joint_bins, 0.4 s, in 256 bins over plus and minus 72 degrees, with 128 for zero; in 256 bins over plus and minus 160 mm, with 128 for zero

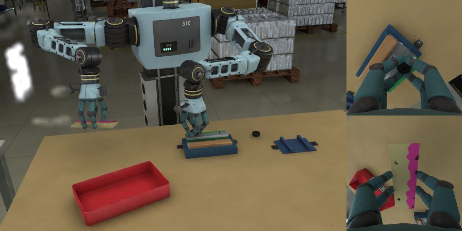R joints 76 109 -83 141 76 -74 -113, 333 -390 910, 23 -9 -97, -81 53 -24, 44, tips 18 -30 131, 19 30 131, -19 30 131, -19 -30 131. L joints 69 7 -83 89 69 -94 107, 409 -54 843, 0 0 -100, -89 -46 -1, 0, tips 19 5 130, 19 -7 131, -19 -8 130, -19 7 130. Torso joints 661. Base. Camera 1438 -458 1412, -87 28 -42, 32 94 -5

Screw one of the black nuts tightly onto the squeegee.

128 128 128 128 128 128 128 66 128 128 128 128 128 128 128 128 128 128 128 128 134 129 121 129 134 134 46 0 128 128 128 128 128 128 128 128 128 128 128 128 129 128 128 128
